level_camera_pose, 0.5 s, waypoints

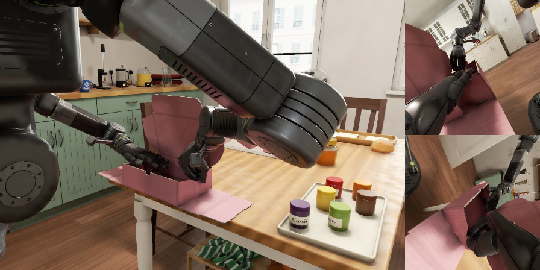R -3 303 773, 30 87 40, -87 8 49, 0, tips 16 39 124, 21 52 125, 4 51 125, -12 50 121, -27 50 110. L -190 352 875, 30 88 -38, -73 47 50, 28, tips 56 -104 74, 27 -143 96, 5 -150 106, -17 -142 102, -41 -124 84. Base. Camera 353, 0 22 97, 100 -1 0
R499576443530587540413508549000t500500500i500500500m500500500r500500500l500500500 L452588469530588462427547550028t500500500i500500500m500500500r500500500l500500500 B500500500

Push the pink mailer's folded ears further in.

Rt500517494i499489496m501496498r501498499l499501500 L455589466530588462427546550029t501501501m500497496r500498497l501502501
